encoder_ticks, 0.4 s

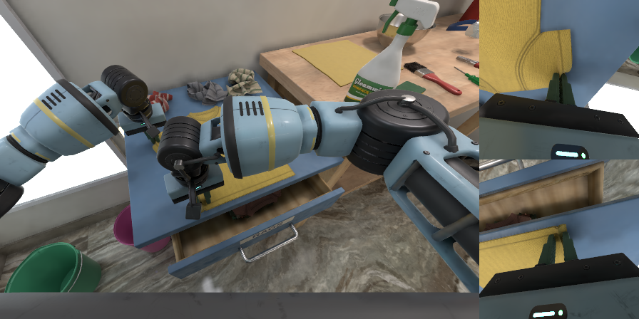R joints 117 -2 -97 92 -94 83 -110, 415 93 135, 1 0 -100, -41 91 0, 15. L joints 98 36 -64 82 59 -93 63, 630 273 137, 18 8 -98, -42 91 0, 3. Torso joints 353. Base. Head 0 52. Camera 207 0 568, 62 0 -79, 0 -100 0
3379,2031,948,3092,973,2998,793,15,3158,2463,1324,2978,2723,986,2766,3,353,0,0,2048,2048,2639

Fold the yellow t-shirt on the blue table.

3374,2028,947,3084,976,2996,788,11,3157,2462,1323,2976,2723,986,2765,0,353,0,0,2048,2048,2638
